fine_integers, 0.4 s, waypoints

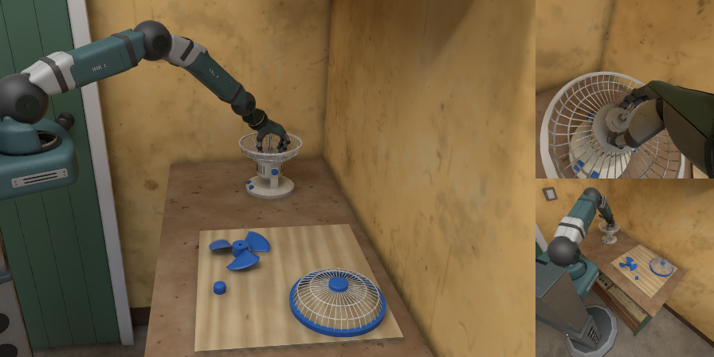R 795 133 146, 7 28 -96, 97 -23 1, 53, tips 15 12 125, 24 80 125, 7 81 125. Base. Camera -32 -1189 777, 47 77 -43, 85 -52 1
79507,13296,14554,-23017,-18304,-3513,5309,1522,1241,12457,2398,8044,12518,683,8055,12529,0,0,0

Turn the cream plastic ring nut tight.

79441,13571,14354,-18802,-26363,1153,4309,1526,1619,12459,2399,7545,12518,681,7549,12524,-8,0,2
